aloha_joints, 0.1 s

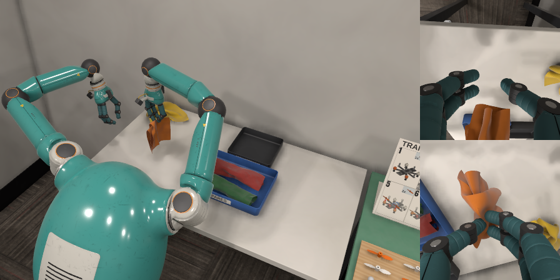R joints 153 28 -86 72 118 -93 6, 477 105 197, 7 0 -100, 32 95 2, 0, tips 0 -14 145, 12 1 146, -12 3 146. L joints 125 103 -79 107 -56 84 32, 467 307 130, 2 -35 -93, 100 -2 2, 28, tips 0 23 146, 12 -22 146, -12 -22 146. Torso joints 317. Base. Camera -632 -590 1163, 71 29 -64, 42 -91 5
[2.178, 1.798, -1.379, 1.873, -0.973, 1.466, 0.564, 0.22, 0.000, 0.023, 0.146, 0.012, -0.022, 0.146, -0.012, -0.022, 0.146, 2.671, 0.488, -1.496, 1.259, 2.060, -1.631, 0.097, 0.00, 0.000, -0.014, 0.145, 0.012, 0.001, 0.146, -0.012, 0.003, 0.146, 0.317, 0.000, 0.000, 0.000]

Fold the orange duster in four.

[2.152, 1.812, -1.385, 1.853, -0.900, 1.418, 0.520, 0.22, 0.000, 0.023, 0.146, 0.012, -0.022, 0.146, -0.012, -0.022, 0.146, 2.696, 0.507, -1.522, 1.276, 2.079, -1.615, 0.195, 0.00, 0.000, 0.012, 0.131, 0.012, -0.016, 0.136, -0.012, -0.017, 0.135, 0.317, 0.000, 0.000, 0.000]
